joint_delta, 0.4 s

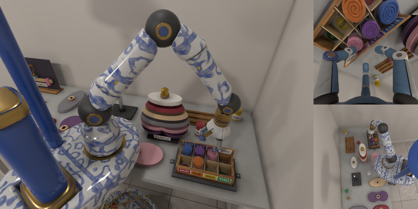R joints 41 37 -11 107 29 41 -116, 387 -309 124, 14 14 -98, 71 67 20, 52, tips 0 -34 147, 30 17 146, -29 17 147. Torso joints 578. Base. Camera -186 -475 740, 62 51 -60, 63 -78 -2

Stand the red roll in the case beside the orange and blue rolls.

R443510527460452536451501t500500500i500500500m500501500 T498 B500500500
